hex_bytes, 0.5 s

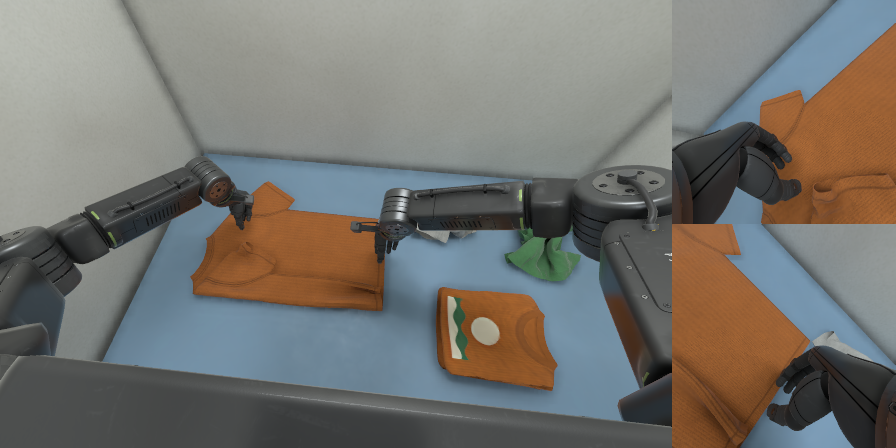R 105 644 324, -4 91 -42, 9 42 90, 22, tips 12 22 104, 18 56 105, 3 56 105, -10 57 102, -23 59 92. L -237 643 418, -3 94 -34, -10 -34 -94, 22, tips 13 -22 105, 18 -57 105, 4 -56 105, -11 -57 102, -23 -59 92. Base. Head 6 57. Camera 1527, 0 84 54, 100 0 0

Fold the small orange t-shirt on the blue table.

7FF83080280A800800BAF8008008008008008008008008008008008008008008008017CF8097F6800800BA2800800800800800800800800800800800800800800800BB18217EC800800
